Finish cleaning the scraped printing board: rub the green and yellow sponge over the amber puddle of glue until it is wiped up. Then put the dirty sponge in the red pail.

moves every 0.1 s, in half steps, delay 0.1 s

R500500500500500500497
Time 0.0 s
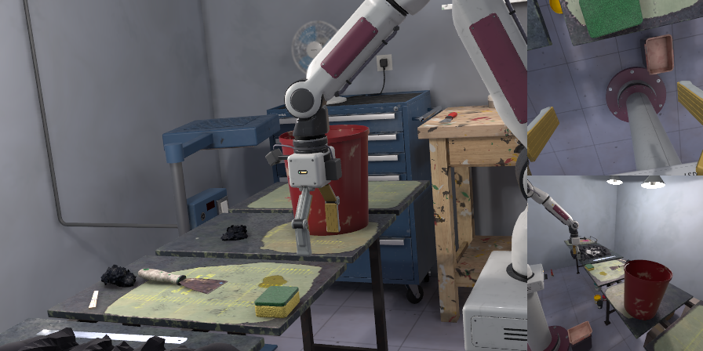C510 R515598604500600500543500590144

R498502501500504500500
R492502503500512500491
R486506508501524502500
R480508511503534500493
R476512514504542502500
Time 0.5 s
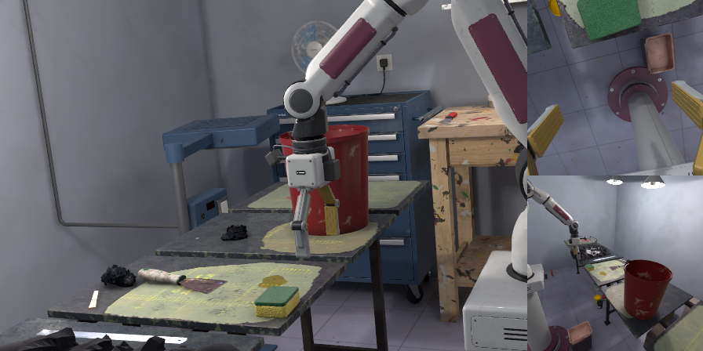C510 R514598604500600500549500587131

R473514514504546502494
R471514515504550502500
R471512515504550502494
R471512515504550502500
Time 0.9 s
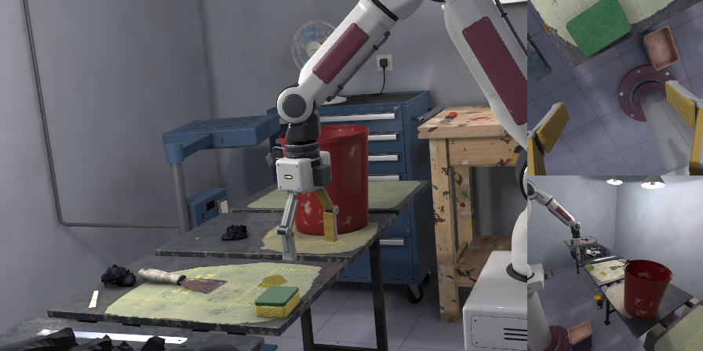C510 R509601607500600503572498570117

R472512517504550502494
R471514518504550502500
R471514518504552502494
R470514516504552502500
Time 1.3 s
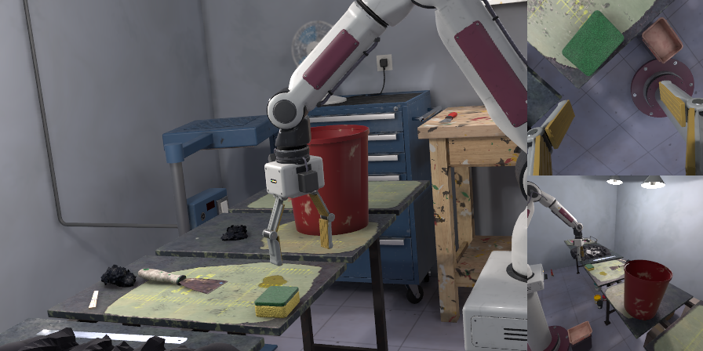C510 R505602609500600505586498550107

R471514515504552502494
R471514515504550502500
R471514515504550502496
R470512516504550502500
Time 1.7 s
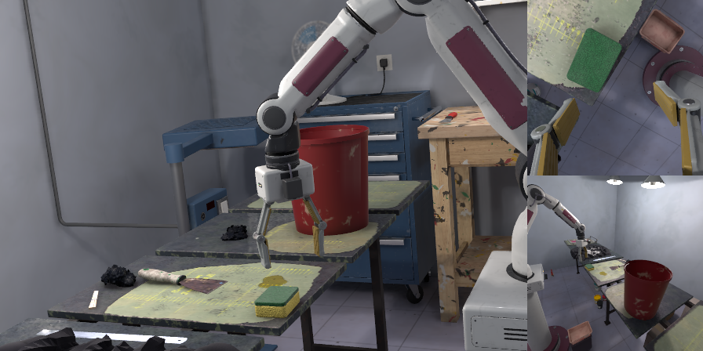C510 R501604612501600507597498524095

R470514516504550502500
R470512516504550502500
R472514517504550502500
R472514517504550502500
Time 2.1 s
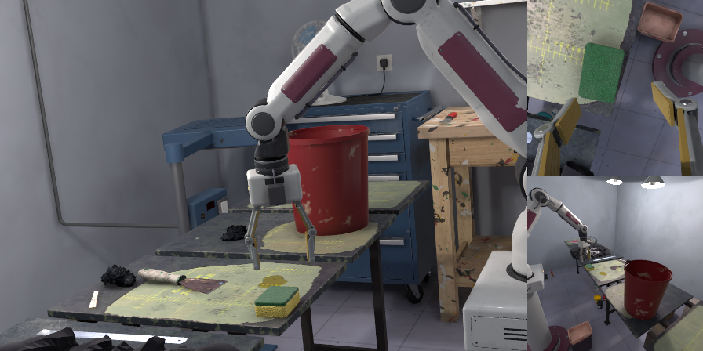C510 R496606614502600508600498497094

R472514517504550502500
R476512514504544502500
R480508511504536502500
R485506507501526502500
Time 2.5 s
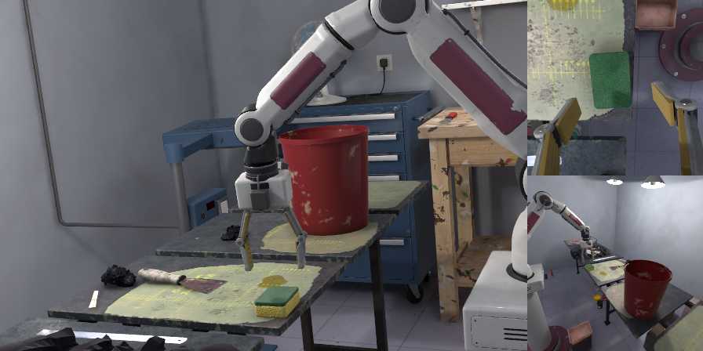C510 R491609617504599510595499469094

R492504503501514502500
hold
hold
hold
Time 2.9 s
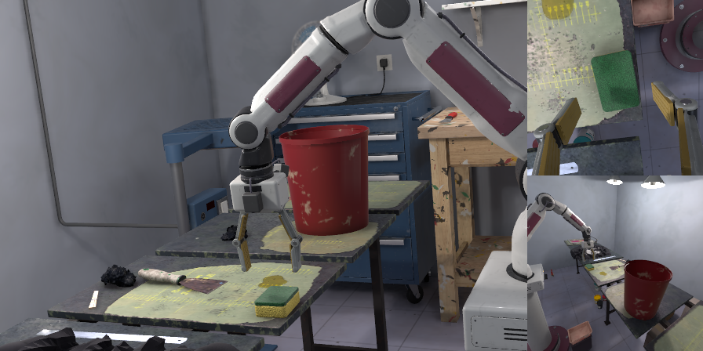C510 R490609617504599510593500463094

R500502500
R501520502
R502540503
R505566506
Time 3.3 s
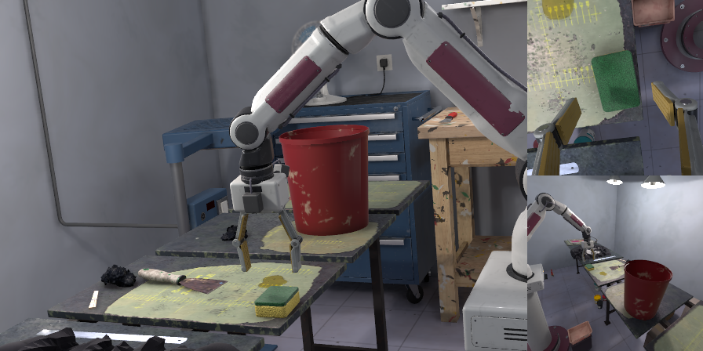C510 R490610618504599510593500463094

R506580508
R506582508
R506574508
R504550505
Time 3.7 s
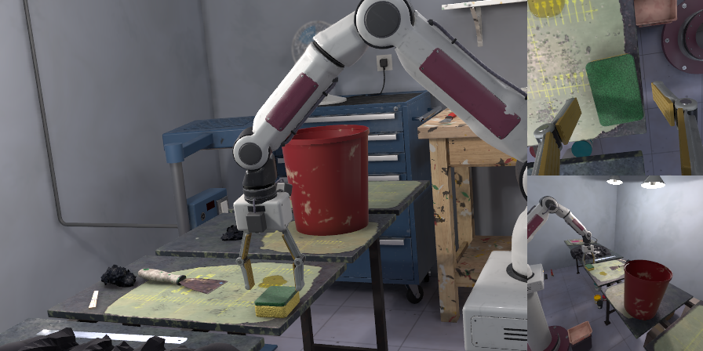C510 R491624619504599510593500463094

R502528503
hold
R498502501500502500460
R500500500500502500460
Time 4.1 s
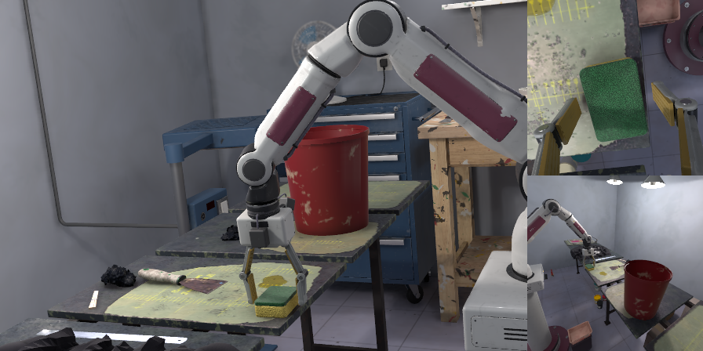C510 R492627619504599510593500463094

R500500500500500500460
hold
R500500500500500500461
hold
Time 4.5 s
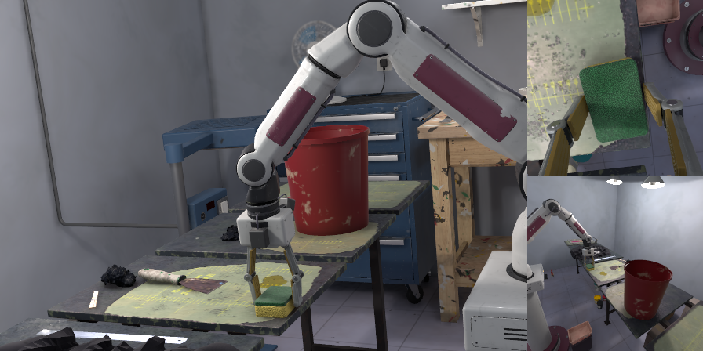C510 R492627619504599510593500463056

hold
hold
R500500500
hold
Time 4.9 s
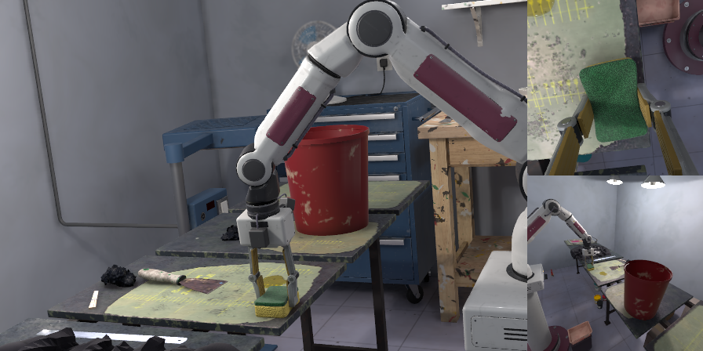C510 R492627619504599510593500463048

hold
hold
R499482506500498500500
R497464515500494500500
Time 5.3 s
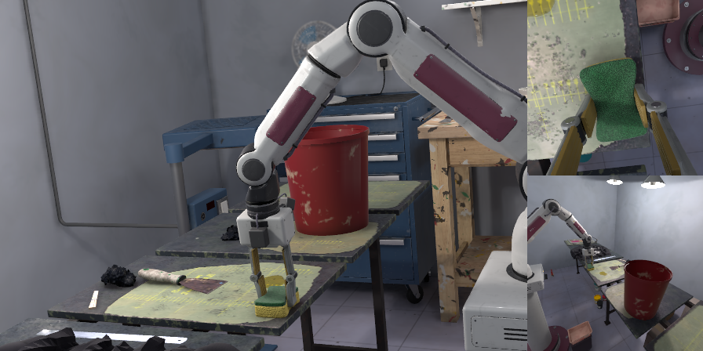C510 R492627619504599510593500463048

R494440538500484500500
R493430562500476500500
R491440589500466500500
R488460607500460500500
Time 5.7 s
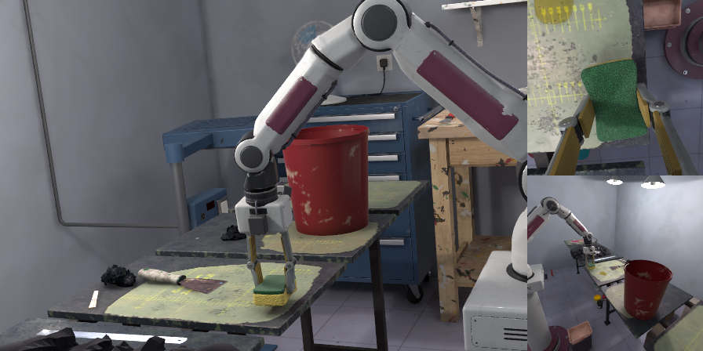C510 R491617627503599510596500473053

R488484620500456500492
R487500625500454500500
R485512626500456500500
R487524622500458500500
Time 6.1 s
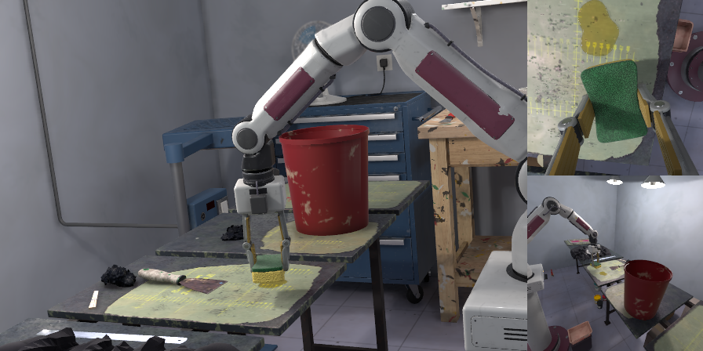C510 R489615646501600510600500497053

R488528604503466500500
R491528581503474500500
R494520551503484500500
hold
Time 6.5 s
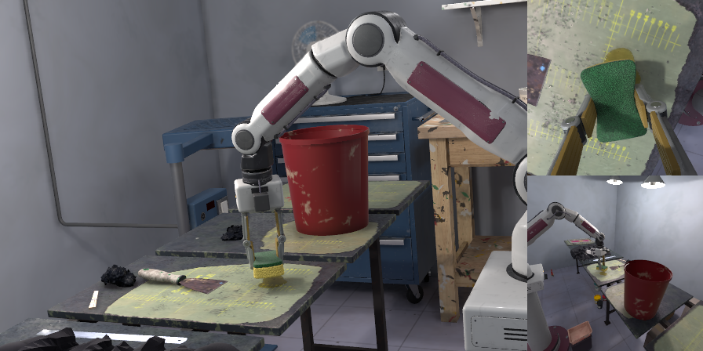C510 R487620660499600510599499513047

hold
hold
hold
hold
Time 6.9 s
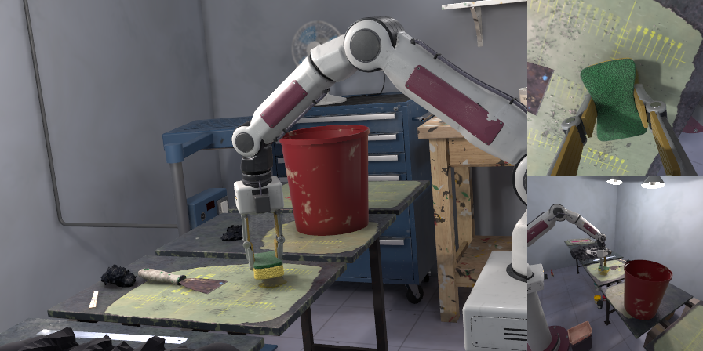C510 R487620662499599510599500514047

R500518500
R500536500
R500548500
R499544506
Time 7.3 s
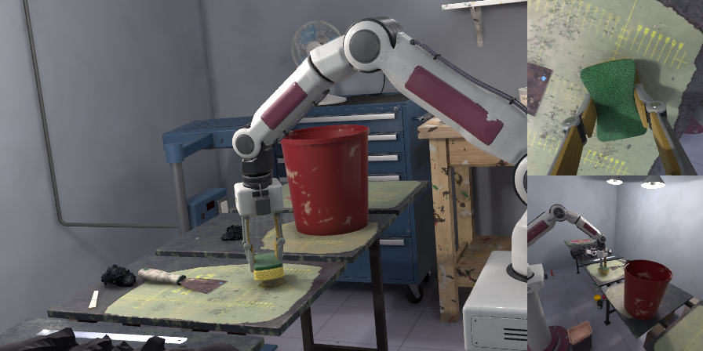C510 R487623662499599510599500514047

R495530535
R492516560
R490508549
R494506512
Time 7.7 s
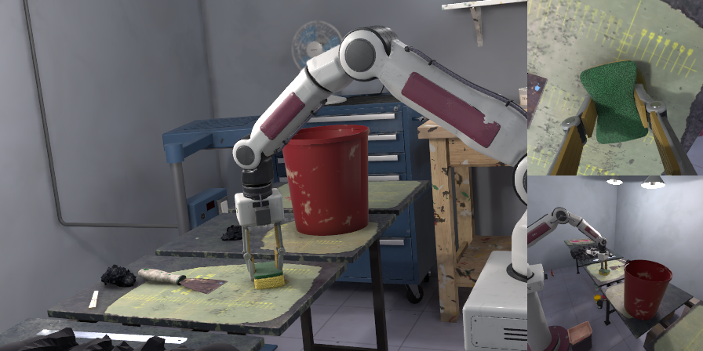C510 R486627668499599510599500514047

R503506452
R506504411
R508504401
R506504424
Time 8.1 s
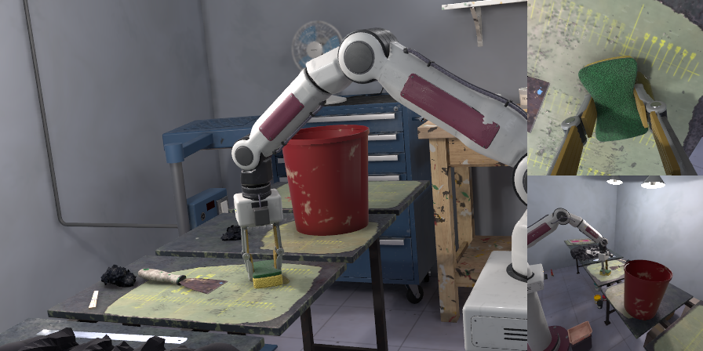C510 R486628659499599511599500514047

R500504484
R497504541
R492504586
R494500602
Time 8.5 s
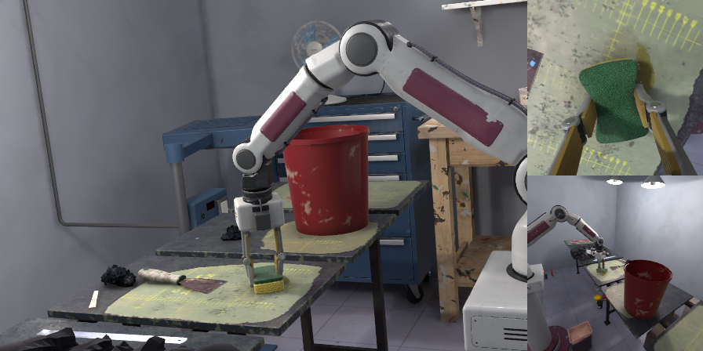C510 R486628658499599511599500514047

R506492569
R524480524
R541480480
R547486460
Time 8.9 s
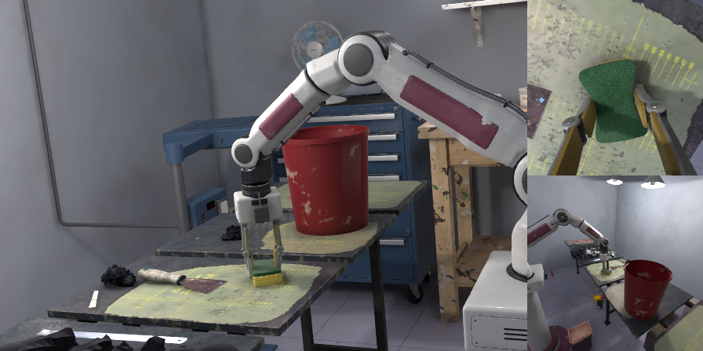C510 R488626667499599510599500514047

R539506462
R525520470
R515522455500500500500
R511514437
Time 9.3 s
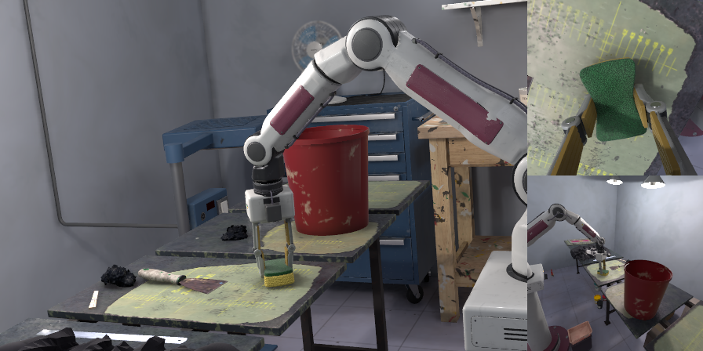C510 R493627662498599511599500514047

R511508450
R507506489
R502504547
R496504588
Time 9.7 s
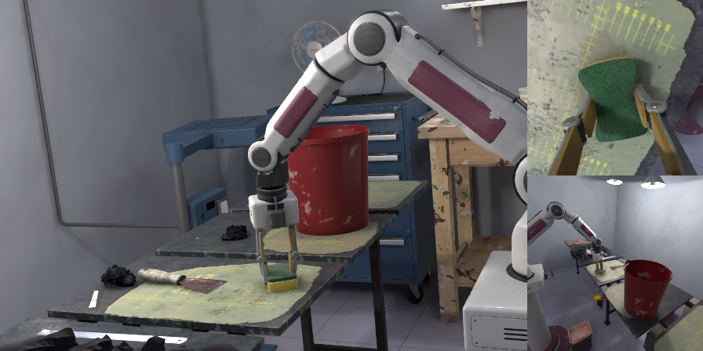C510 R494628657498599511599500514047

R495504596
R497504574
R505504516
R509504460
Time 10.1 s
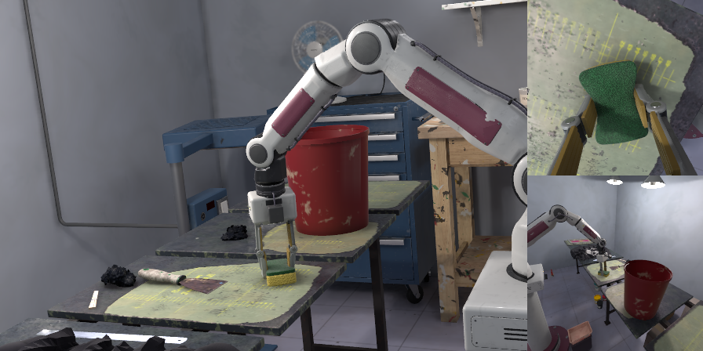C510 R494628669498599510599500514047

R510504416
R504504399
R495504430
R485504478
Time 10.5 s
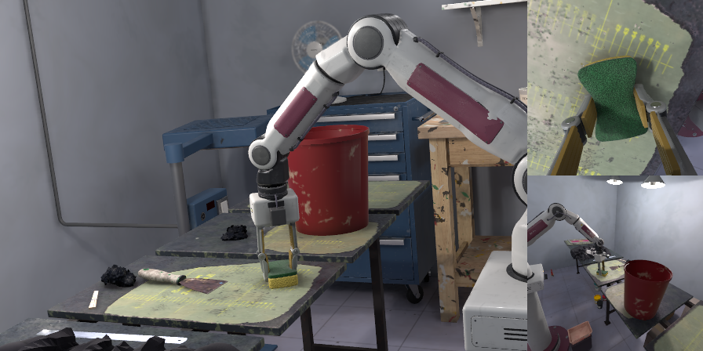C510 R495628658498599511599500514047

R474504541
R465504584
R464504593
R468500576
